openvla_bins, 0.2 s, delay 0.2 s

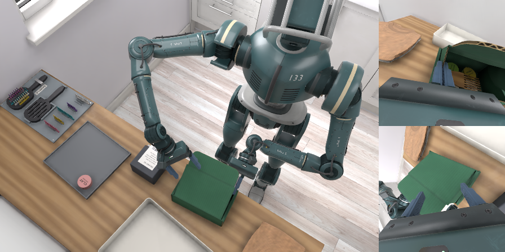R -9 168 1288, 52 68 52, -85 41 31, 88. L 170 254 1332, -42 90 -13, -90 -40 16, 2. Base. Camera 1380, 0 -52 -86

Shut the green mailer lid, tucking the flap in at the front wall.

150 158 126 138 128 113 222 128 128 128 128 128 128 9 128 128 128
